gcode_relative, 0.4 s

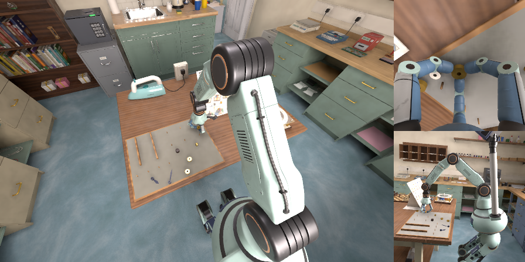R 481 -30 12, 0 0 -100, -48 88 0, 21, tips 0 -19 133, 15 9 133, -16 9 133. Base. Head -24 55. Camera 41 181 679, 52 -23 -82, -41 -91 0

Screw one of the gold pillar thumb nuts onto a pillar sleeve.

G91 G1 X0.0 Y0.0 Z4.7 A0.0 B0.0 C0.0 S4.6
M100 (thumb) 0.0 3.1 -1.3
M100 (index) -5.2 -2.8 -2.3
M100 (middle) 4.7 -3.6 -3.2
